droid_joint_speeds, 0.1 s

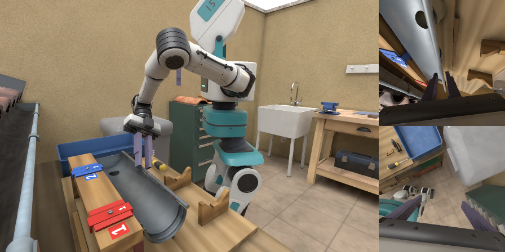R joints 21 126 12 119 -43 100 -150, 261 -355 422, 0 0 -100, 0 -100 0, 128. L joints 112 34 -134 110 85 -102 -158, 396 379 179, -9 75 -66, -75 -49 -45, 24. Torso joints 369. Base. Camera 302 930 438, -9 -97 -24, -100 9 1

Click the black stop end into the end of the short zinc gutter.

[-0.03, 0.04, 0.05, -0.06, 0.04, 0.03, -0.02, 0.00, 0.17, -0.19, 0.36, -0.10, 0.45, -0.01, 0.67, 0.81, -0.020, 0.000, 0.000, 0.00]
